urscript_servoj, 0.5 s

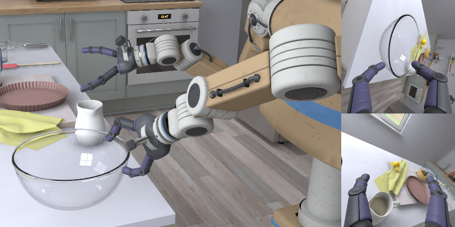R joints -12 28 36 128 -26 -50 107, 430 -560 1133, 88 -40 -26, -24 -84 49, 126, tips 0 -74 146, 0 74 147. L joints 101 -7 -124 85 -11 -16 -59, 458 -158 1063, 40 -69 -60, 30 -52 80, 60, tips 0 39 146, 0 -38 146. Torso joints 607. Camera 737 749 1540, -37 -85 -37, -92 39 3
servoj([-0.2153, 0.4912, 0.6348, 2.2268, -0.4467, -0.8641, 1.8664]) # right
rq_move(0) # right
set_thumb([0.000, -0.074, 0.146]) # right
set_index([0.000, 0.074, 0.147]) # right
servoj([1.7590, -0.1151, -2.1689, 1.4827, -0.1838, -0.2827, -1.0258]) # left
rq_move(133) # left
set_thumb([0.000, 0.039, 0.146]) # left
set_index([0.000, -0.038, 0.146]) # left
set_torso([0.607])

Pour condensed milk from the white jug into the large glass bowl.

servoj([-0.2272, 0.2656, 0.6129, 2.3064, -0.3775, -1.1126, 2.1442]) # right
servoj([1.7600, -0.1164, -2.1688, 1.4821, -0.1849, -0.2823, -1.0248]) # left
rq_move(132) # left
